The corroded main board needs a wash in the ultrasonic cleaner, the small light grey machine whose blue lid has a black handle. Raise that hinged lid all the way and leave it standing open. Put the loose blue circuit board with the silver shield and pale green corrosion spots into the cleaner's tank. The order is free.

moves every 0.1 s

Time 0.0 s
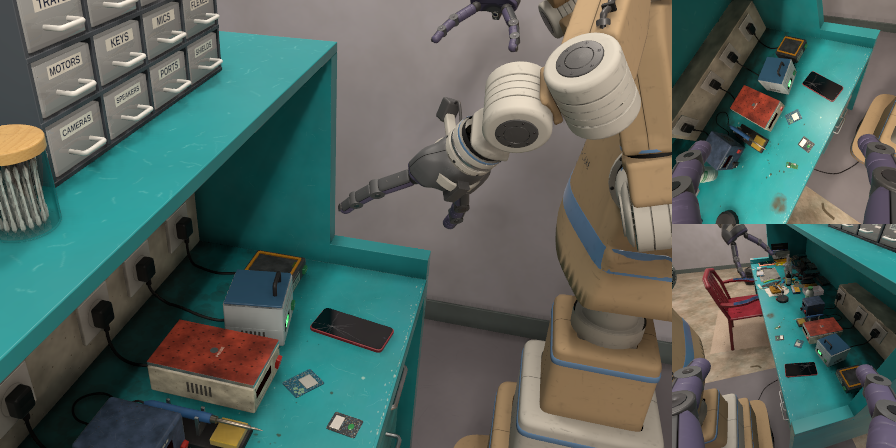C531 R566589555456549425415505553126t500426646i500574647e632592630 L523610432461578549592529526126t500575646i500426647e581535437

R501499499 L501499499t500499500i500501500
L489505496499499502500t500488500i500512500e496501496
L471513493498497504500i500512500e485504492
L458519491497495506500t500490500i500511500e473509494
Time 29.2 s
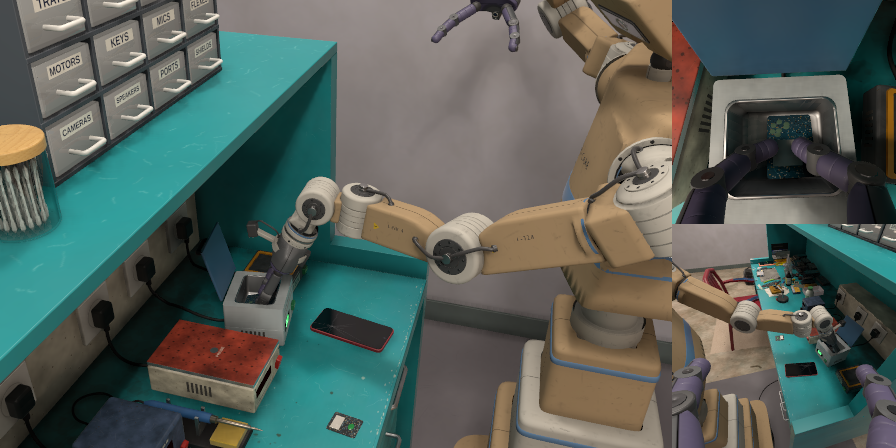C531 R566589555456549425415505553126t500426646i500574647e632592630 L469694501455589505511500599011t500515645i500487645e552642462

Lt500499500
L501498498
hold
Lt500500501i500499500
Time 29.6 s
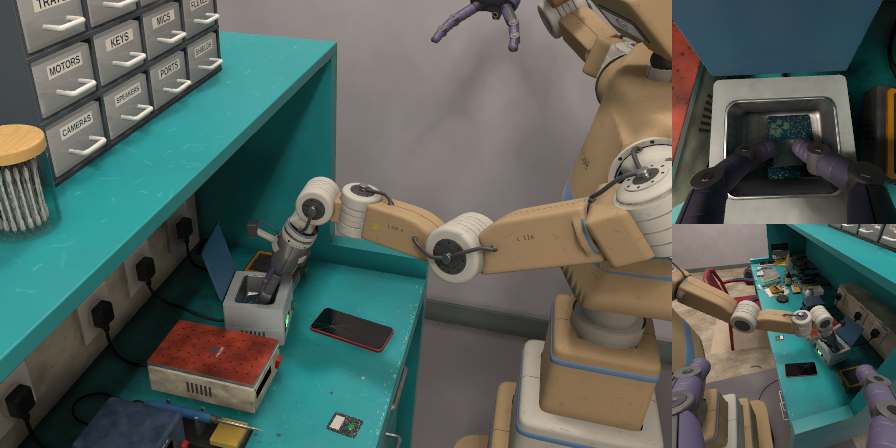C531 R566589556456549425415505553126t500426646i500574647e632592630 L469694501455589505511500599011t500515645i500487645e552642462

Lt500503501i500496502
L501496498t500504501i500494502
L501492498500500502500t500506501i500491502
L504483497501500508500t500505500i500491501
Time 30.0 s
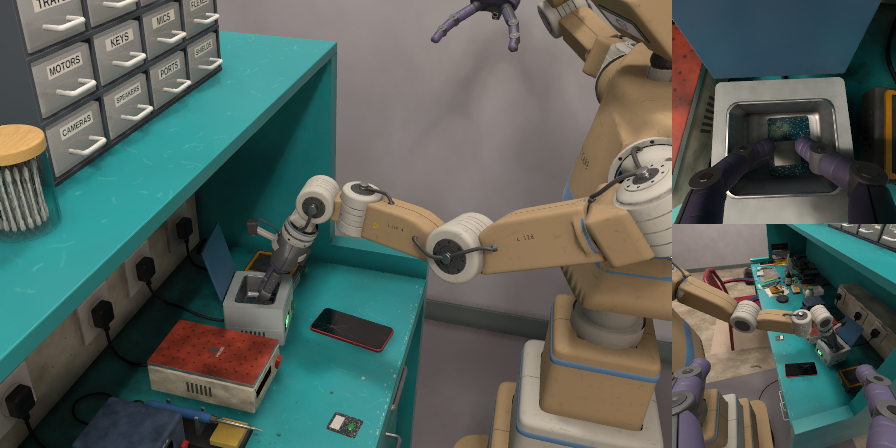C531 R566589556456549425415505553126t500426646i500574647e632592630 L469693501454589505511500599019t500519646i500483646e552642461

L508476497502499515500t500505500i500490501
L514476497502500517500i500493500e511529478
L519479497501500515500t500505500i500495500
L525485497501500510500i500498500
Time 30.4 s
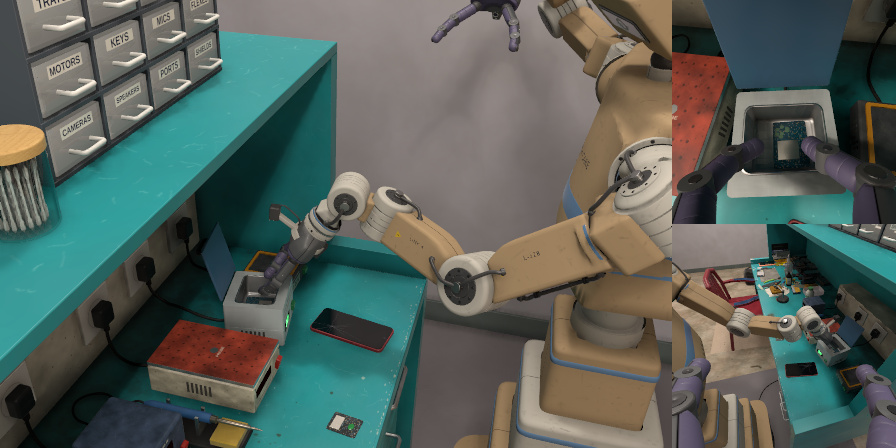C531 R566589555456549425415505553126t500426646i500574647e632592630 L473684500437577507511500599034t500525646i500474647e557653453

L530489497501500508500t500505500i500497500
L533491496500500506500
L534492496500500505500t500505500i500495500
L534492497501500505500
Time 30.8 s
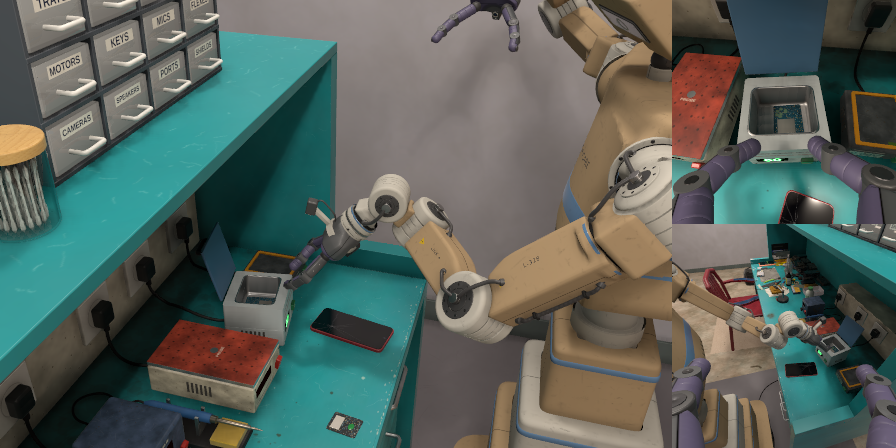C531 R566589555456549425415505553126t500426646i500574647e632592630 L486680499429570508511500599043t500530646i500471647e554655442

L534493497501500505500t500505500i500495500e470473478
L534493496500499505500i500496500e467464480
L532494494500499504500e471463486
L521496494e485478494
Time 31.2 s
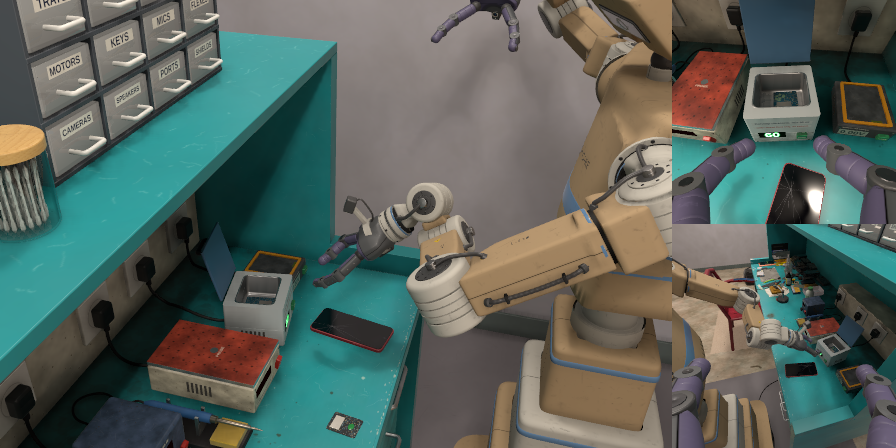C531 R566589555456549425415505553126t500426646i500574647e632592630 L499677498424564509511500599052t500535646i500466647e541641434

L509498496500500500500e496494499
Le501502500
hold
hold
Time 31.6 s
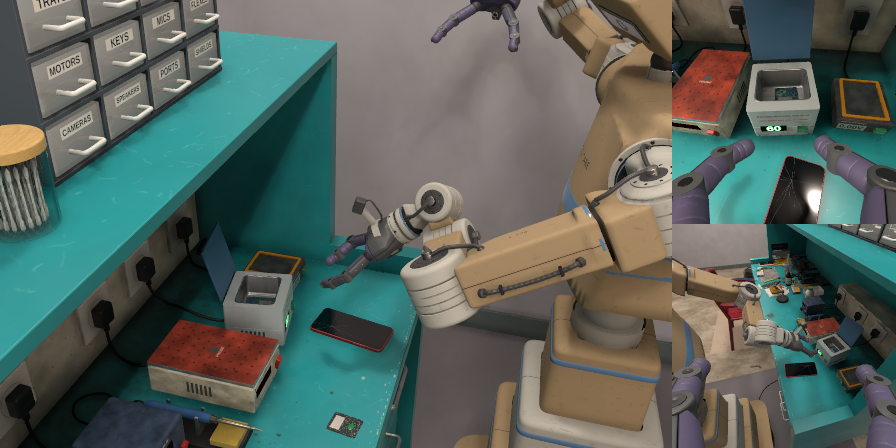C531 R566589555456549425415505553126t500426646i500574647e632593630 L501677498424564509511500599053t500535646i500466647e539639433

hold
hold
hold
hold
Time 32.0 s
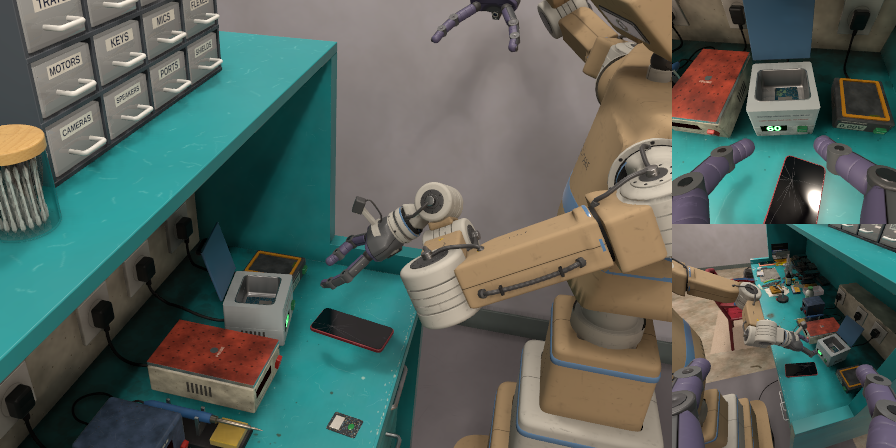C531 R566589555456549425415505553126t500426646i500574647e632593630 L501677498424564509511500599053t500535646i500466647e539639433

hold
hold
hold
hold
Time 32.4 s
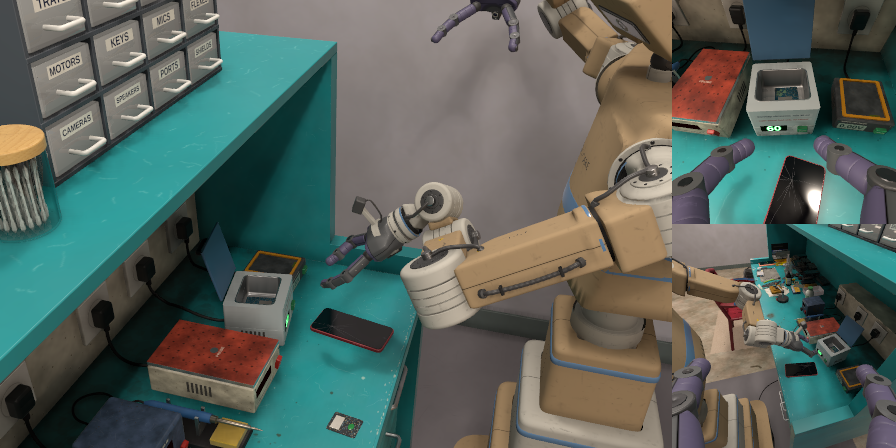C531 R566589555456549425415505553126t500426646i500574647e632593630 L501677498424564509511500599053t500535646i500466647e539639433

done
